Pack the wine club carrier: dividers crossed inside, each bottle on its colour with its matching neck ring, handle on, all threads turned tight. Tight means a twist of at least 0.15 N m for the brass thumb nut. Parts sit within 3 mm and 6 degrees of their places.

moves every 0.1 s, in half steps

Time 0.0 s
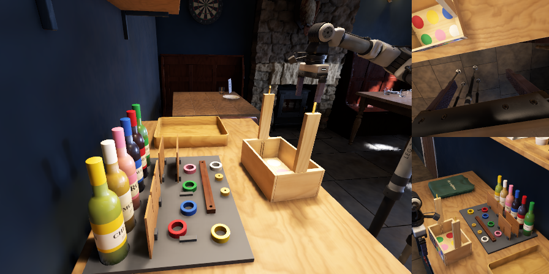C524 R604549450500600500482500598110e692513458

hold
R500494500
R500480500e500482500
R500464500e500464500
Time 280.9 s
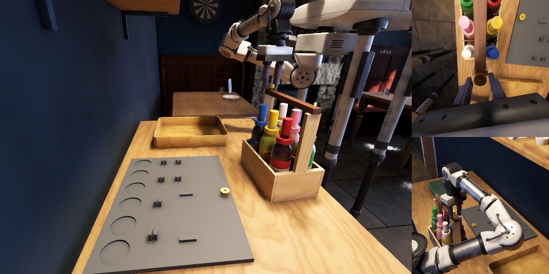C524 R560534431500600500414500448036e531502513

R500500500500388500500e501496504
R500500500500388500500e500500500
R500500500500386500500e498502501
R500500500499386498500e501498502
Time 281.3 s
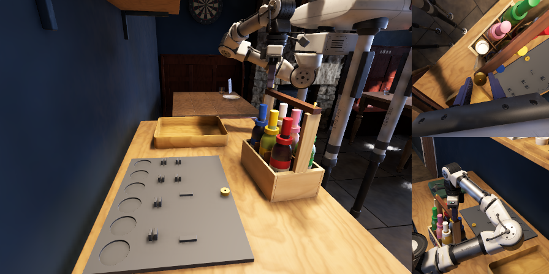C524 R560534431500600500479500402036e531501513

R500500500499388498500e497508497
R500500500500388500500e494510496
R500500500498388501500e499502498
R500500500498388501500e503496503
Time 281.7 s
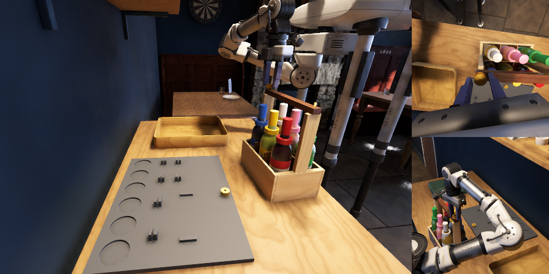C524 R560534431500600500556500417036e531502513

R500500500500388500500e500500500
R500500500500388500500e499502496
R500500500500390500500e490522489
R500500500500410500500
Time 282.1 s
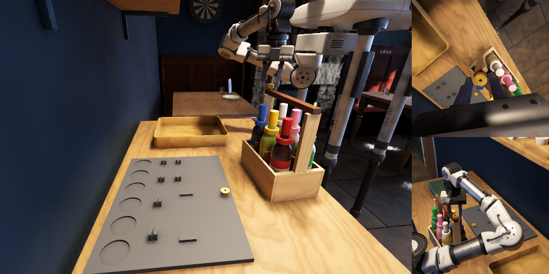C524 R560534431500600500599500483036e530504512

R500500500500434500500e490522489
R499500498500464500500
hold
hold
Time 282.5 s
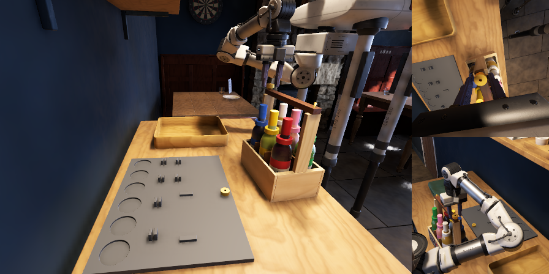C524 R560534431500600500599500514036e529507510

R500500500500502500464
hold
R501500502500500500500
hold
R500500500
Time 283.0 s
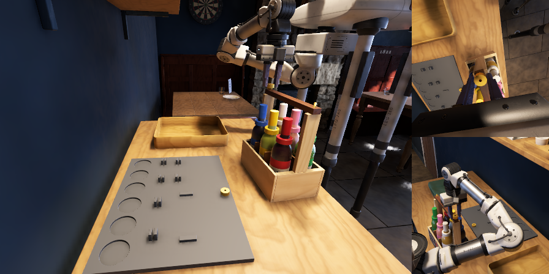C524 R561534431500600500599500514028e529507510

hold
hold
hold
R500500500500522500500e508482510
R500500500500548500500
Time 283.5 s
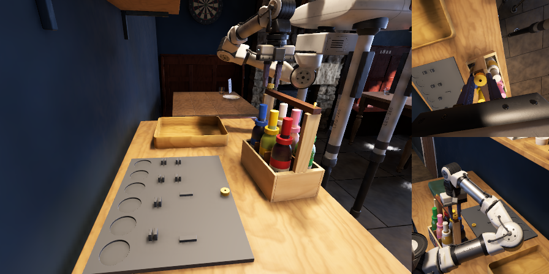C524 R561534431500600500600500504027e529506511

R500500500500578500500e521454524
R500500500500600500500e532440529
R500500500500610500500
R500500500500612500500e523460517
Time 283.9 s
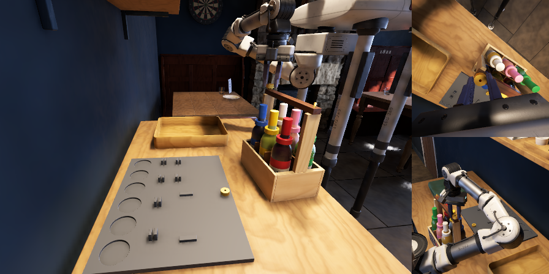C524 R561534431500600500578499437027e535495516

R500500500500612500500e509484507
R500500500500612500500e503492503
R500500500500612500500e497502499
R500500500500614500500e497506497
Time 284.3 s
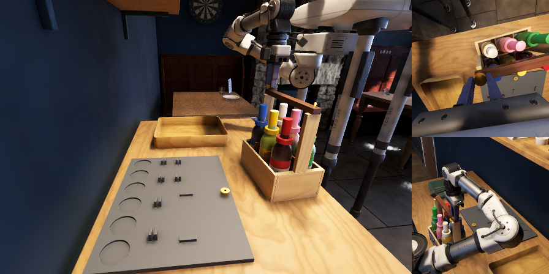C524 R561534431500600500508499400027e536493517

R500500500500612500500e495508498
R500500500500612500500e497504499
R498500501500612500500e500498500
R498500501500614500500e503494501
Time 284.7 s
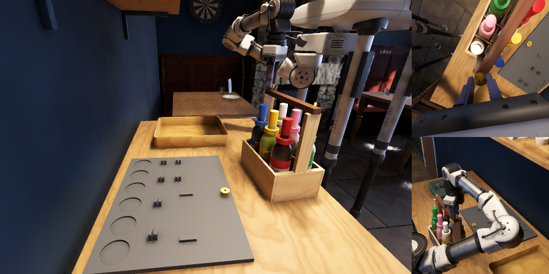C524 R561534431500600499433500425027e536493517

R498500501500614500500e500498500
R500500500500612500500e499502498
R500500500500612500500e502498499
R500500500500612500500e503494501
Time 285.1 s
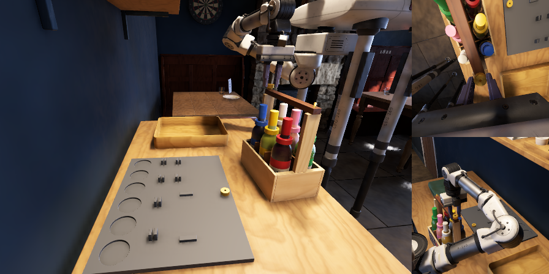C524 R561534431500600499400500497027e536493517

R500500500500612500500e500498500
R500500500500612500500e498502501
R500500500500614500500e501498502
R500500500500614500500e498502501
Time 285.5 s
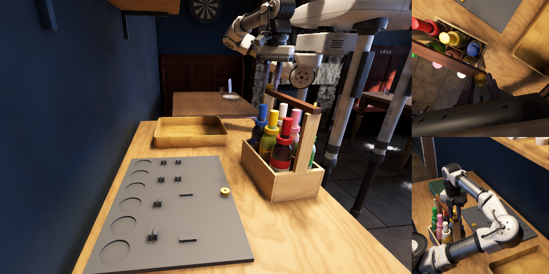C524 R561534431500600500429500571027e537493517

R500500500500612500500e497504499
R500500500500612500500e495506498
R500500500500612500500e497504499
R500500500500612500500e501498502
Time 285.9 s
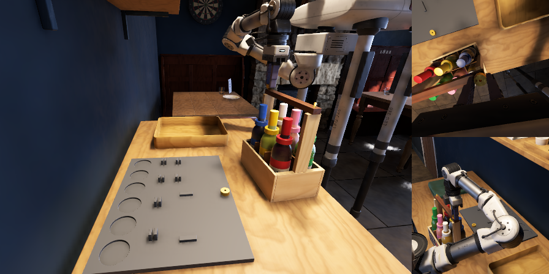C524 R561534431500600500502500600027e536493517

R500500500500614500500e503494503
R500500500500610500500
R500500500500590500500e508488506
R500500500500566500510e501498502
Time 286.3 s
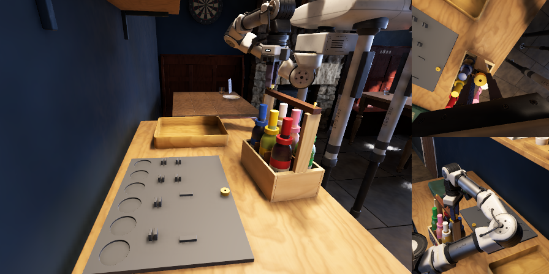C524 R561534431500600500563500578027e538490518

R500500500500536500509
hold
hold
hold
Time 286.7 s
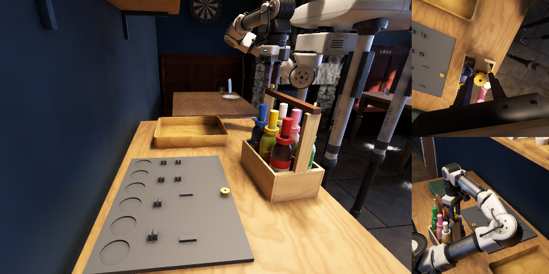C524 R561534431500600500574500567036e538490518

hold
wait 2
R500500500500478500500
R500500500500452500500
R500500500500422500500
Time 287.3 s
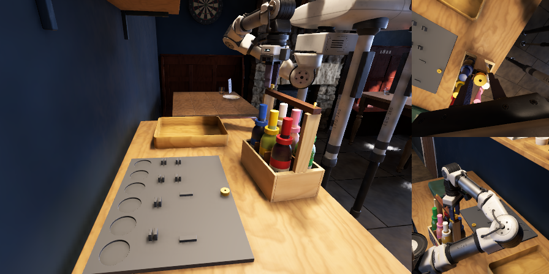C524 R561534431500600500563500578036e536493517

R500500500500400500500
R500500500500390500500e476544479
R499502498500388500500e490520489
R500500500500388500500e497504497
